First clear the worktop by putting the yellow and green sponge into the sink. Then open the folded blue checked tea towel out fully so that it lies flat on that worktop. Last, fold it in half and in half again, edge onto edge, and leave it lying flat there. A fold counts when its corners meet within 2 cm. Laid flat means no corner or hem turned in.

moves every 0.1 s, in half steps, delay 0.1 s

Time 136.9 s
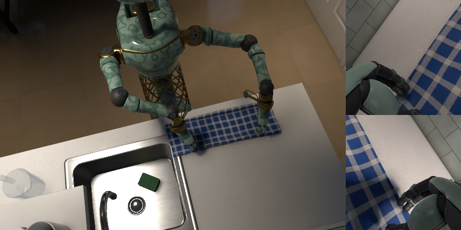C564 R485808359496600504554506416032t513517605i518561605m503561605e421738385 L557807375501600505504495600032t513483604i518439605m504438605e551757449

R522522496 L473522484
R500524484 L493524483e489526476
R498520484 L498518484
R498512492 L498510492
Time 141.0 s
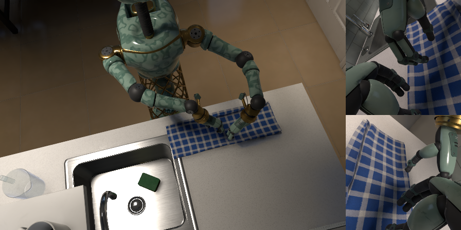C564 R511801374497600501594503466032t513517605i518561605m503562605e436744392 L531801365502600503579497561032t513483604i518439605m504438605e544760431

R521526579501472496500 L458518490499560502500
R515538558499482498500 L463536491498544501500
R508536537 L469544494498526501500
R501522520e508534506 L482530501498512501500e475504478
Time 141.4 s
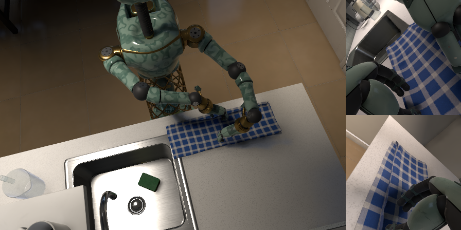C564 R516807388499600500598501482032t513517605i518561605m503562605e440746394 L523806362501600501596498527032t513483604i518439605m504438605e536760419

R496506509 Le487506489
hold
hold
L495498505
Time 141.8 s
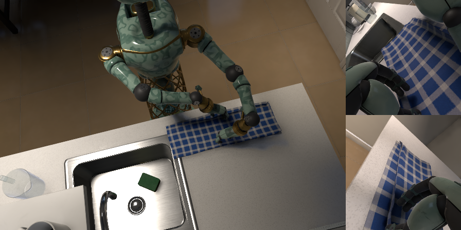C564 R516808390499600500598501482032t513517605i518561605m503562605e440749395 L522808361501600501597499523032t513483604i518439605m504438605e533762417

hold
hold
R493498504
R491498506 L496498507
hold
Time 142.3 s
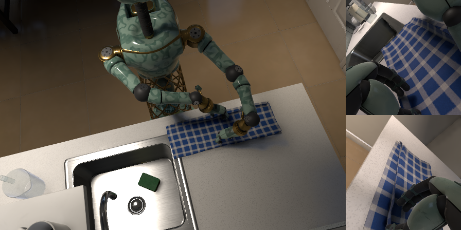C564 R516808390499600500598501482032t513517605i518561605m503562605e440749394 L522808361501600500597499524032t513483604i518439605m504438605e533762417

hold
hold
R506496500499494498500e502544508 L495502505
R508504490499492498500e504574514 L495506505
R495522489501496502500e504556515 L498512507
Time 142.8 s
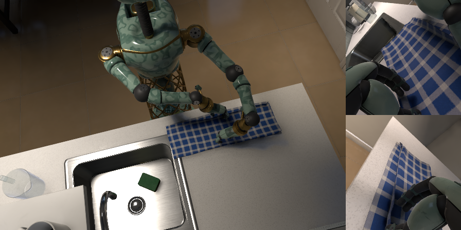C564 R517808390500600500599500484032t513517605i518561605m503562605e440752395 L522809361501600500597499524032t513483604i518439605m504438605e533762417

R491526498 L496518507
R493520504 L496522507
R493518506 L496520507
R493510504 L494510508
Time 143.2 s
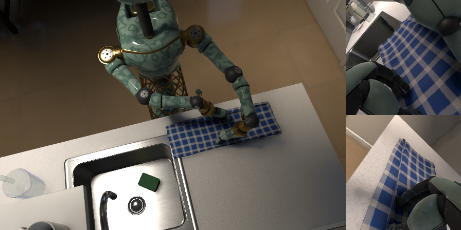C564 R517813388498600500599502486032t513517605i518561605m503562605e440760396 L523813361501600501597499524032t513483604i518439605m504438605e532763417

R493506504
Rt501505500i500495500m500495500 Lt500495500i500504500m500504500
L499506502
Ri500495500m500495500
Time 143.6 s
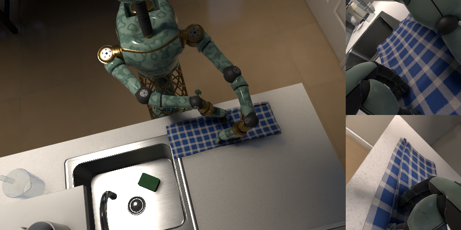C564 R517813388499600500599501486028t512519604i518560605m503559605e440761397 L522813362501600500597499524028t512482604i518441605m504440605e531763416

Rt500505500i500495500m500495500 Lt500496500i500503500m500504500
Ri500495500m500495500 Lt500496500i500503501m500504501
Rt500504500i500495500m500495500
Rt500505500i500495500m500495500 Lt499496500i500504500m500504500
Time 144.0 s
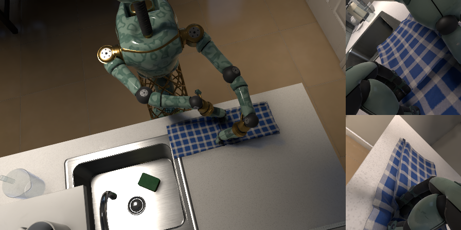C564 R517813388499600500599501486020t512522605i518555605m503555605e441761397 L522813362501600500597499524021t513478604i518444605m504444605e531763416

Ri500495500m500495500 Lt499496500i500506500m500505500
Rt501505500i500494500m500495500 Lt499496500m500505500
Rt501505500i500494500m500495500 Lt499496500i500505500m500504500
Rt501505500i500494500m500494500 Lt499496500i500505500m500505500
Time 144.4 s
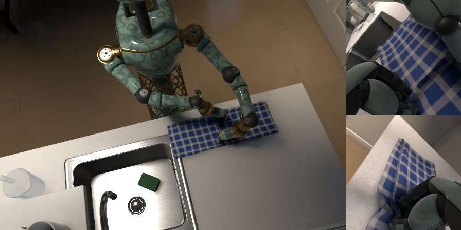C564 R517813388499600500599501486011t512526605i518550606m503550606e441761397 L522813362501600500597499524011t514474604i518450605m504450605e531763416

Rt500506500i500493500m500494500 Lt499496500i500505500
Rt500507499i500492498m500494499 Lt499495500i500505500m500504500
R497508503500500500500t501506499i500492497m500493499 Lt499495500i500506499m500505500
Rt502511497i499493498m501495498 Lt499494500i500506499m500505500
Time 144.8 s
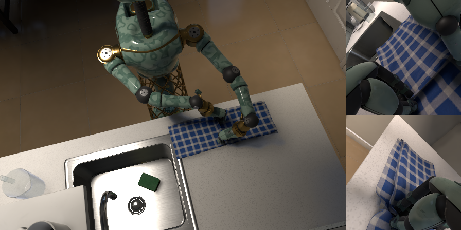C564 R517813388499600500599501486003t512529605i518543606m503545606e441761397 L522813362501600500597499524003t514470605i518454606m504454605e531763416

Rt503523491i498488494m501491495 Lt498496500i500506499m500505500
Rt505535483i497480489m502487493 Lt498498499i500502499m500506499
Rt506536481i497478488m502487493 Lt500484494i499510496m500505497
Lt501471487i498518492m501508495
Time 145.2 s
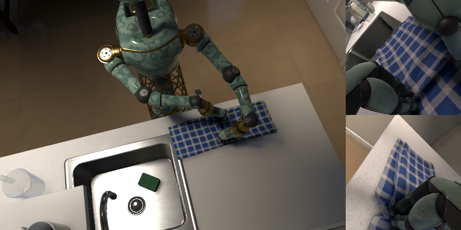C564 R517813388499600500599501486000t511531605i519541605m502543606e441761397 L522813362501600500597499524000t514470606i518456606m504458606e531763415

Ri496478487 Lt503463480i497524487m501511493
Ri497477487
hold
Li497524487
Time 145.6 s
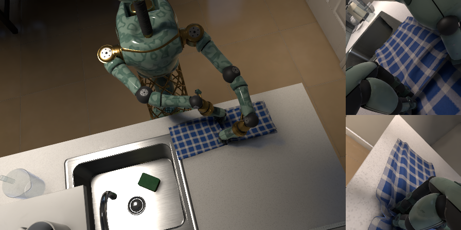C564 R517813388499600500599501486000t510532605i518541605m501542606e441761397 L522813362501600500597499524000t514468605i518457606m504460605e531763415

hold
hold
R500484500500500494500 L499486502498500499500
R500460500500498485500 L499462502
R499440502501496479500m503488493 L499440504496498499500
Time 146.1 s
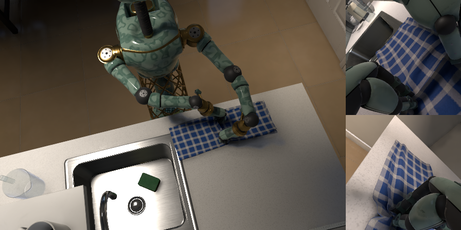C564 R517811388502600500599498486000t510532605i518541605m501542606e440760396 L523811362502600500597499524000t515468605i518456606m504462604e532763416

R496428507498496476500 L498426509493496498500
R497420511498496469500 L499416513493496498500
R499416511500494467500m501487493 L503412512493496498500
R502416508500494467500 L506412509491496498500
